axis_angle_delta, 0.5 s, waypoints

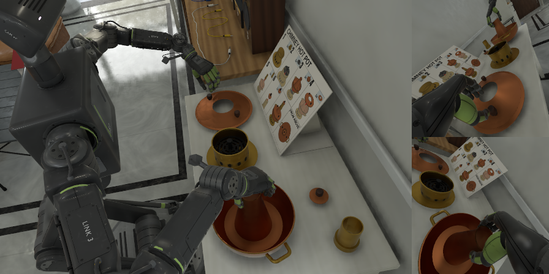R 408 -272 893, -1 0 -100, 88 48 -1, 53, tips 15 11 124, 21 80 126, 4 79 126, -13 80 122, -27 78 109. L 444 328 805, 14 -28 -95, -43 84 -32, 35, tips 15 -22 125, 21 -72 126, 4 -72 125, -12 -73 122, -28 -75 109. Base. Camera 282 -697 1623, 7 68 -73, 95 -26 -15

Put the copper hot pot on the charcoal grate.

right position: -0.1 0.0 0.0; gripper: 3.3; thumb: 0.4 4.9 -1.5; index: -0.1 -2.7 -0.6; middle: 0.0 -1.6 -0.4; ring: 0.0 -0.8 0.0; little: 0.0 -0.4 0.0
left position: 0.0 0.0 0.0; gripper: 3.6; thumb: 0.0 0.0 0.0; index: 0.0 0.0 0.0; ring: 0.0 0.0 0.0; little: 0.0 0.0 0.0
base: 0.0 0.0 0.0
